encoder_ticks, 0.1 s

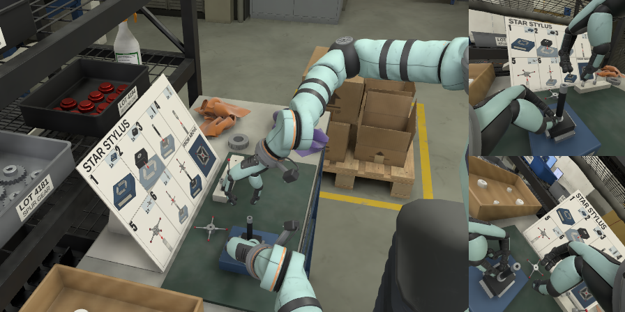R joints 72 41 -76 109 67 -89 105, 480 -49 1001, 0 0 -100, 99 16 0, 27, tips 13 19 104, 20 59 105, 5 59 105. L joints 33 37 -54 104 32 -42 101, 455 6 927, 1 -75 -67, -100 -1 0, 0, tips 15 -32 104, 14 -45 105, 5 -37 60. Torso joints 341. Base. Camera 284 649 1649, 24 -77 -59, -96 -28 -2
2870,2518,1187,3283,2807,1035,3245,27,13,19,104,20,59,105,5,59,105,2423,2465,1428,3235,2415,1574,3200,0,15,-32,104,14,-45,105,5,-37,60,341,0,0,2048

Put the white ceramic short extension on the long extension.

2835,2602,1207,3231,2808,1275,2891,27,13,19,104,20,59,105,5,59,105,2423,2465,1426,3231,2415,1575,3199,0,13,-31,104,14,-47,105,5,-37,61,341,0,0,2048
